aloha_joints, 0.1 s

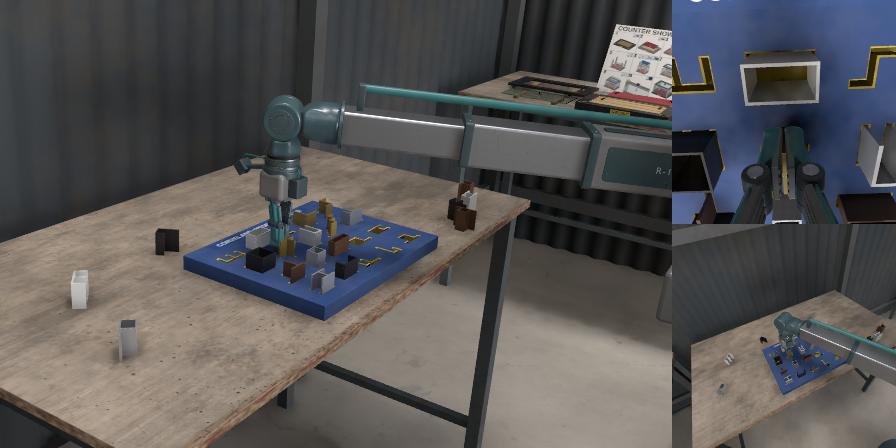R joints -28 92 188 188 0 -93 29, 788 392 904, 0 0 -100, -1 -100 0, 2. Torso joints 607. Base. Camera -9 1518 1465, 48 -80 -36, -84 -54 6
[-0.489, 1.612, 0.188, 0.188, -0.003, -1.615, 0.503, 0.02, 0.607, 0.000, 0.000, 0.000]

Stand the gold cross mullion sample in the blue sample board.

[-0.489, 1.606, 0.188, 0.188, -0.003, -1.608, 0.503, 0.00, 0.608, 0.000, 0.000, 0.000]
